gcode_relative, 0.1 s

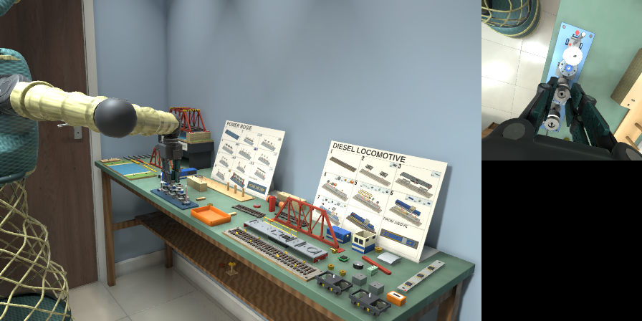R 509 -512 87, 0 0 -100, 97 -25 0, 25. Base. Camera -559 -1681 529, 78 59 -22, 61 -79 3

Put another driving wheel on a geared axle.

G91 G1 X0.0 Y0.0 Z0.0 A0.0 B0.0 C0.0 S35.4
